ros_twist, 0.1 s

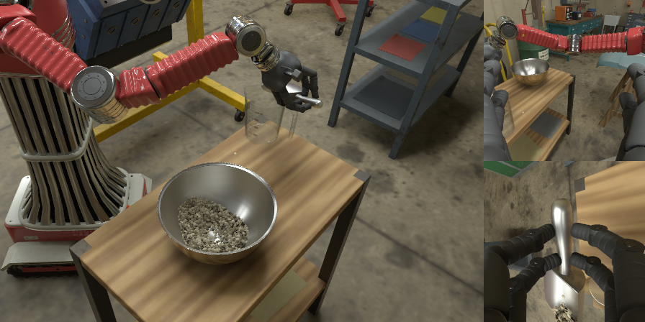R 773 -382 230, 68 5 -73, -60 -52 -60, 13, tips 18 -15 144, 18 13 144, -18 12 144, -18 -10 143. L 499 43 416, -26 -96 -7, -97 26 0, 126, tips 18 74 147, 18 -74 147, -18 -74 147, -18 74 147. Camera 513 -1221 828, 10 72 -69, 100 -8 6

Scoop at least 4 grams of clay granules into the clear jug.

right_twist: {linear: {x: 0.028, y: 0.064, z: 0.077}, angular: {x: -0.43, y: -0.36, z: 0.50}}
right_gripper: {position: 0.000}
right_thumb: {thumb_x: 0.000, thumb_y: 0.000, thumb_z: 0.000}
right_index: {index_x: 0.000, index_y: 0.000, index_z: 0.000}
right_middle: {middle_x: 0.000, middle_y: 0.000, middle_z: 0.000}
right_ring: {ring_x: 0.000, ring_y: 0.000, ring_z: 0.000}
left_twist: {linear: {x: 0.000, y: 0.000, z: 0.000}, angular: {x: 0.00, y: 0.00, z: 0.00}}
left_gripper: {position: 0.126}
left_thumb: {thumb_x: 0.000, thumb_y: 0.000, thumb_z: 0.000}
left_index: {index_x: 0.000, index_y: 0.000, index_z: 0.000}
left_middle: {middle_x: 0.000, middle_y: 0.000, middle_z: 0.000}
left_ring: {ring_x: 0.000, ring_y: 0.000, ring_z: 0.000}
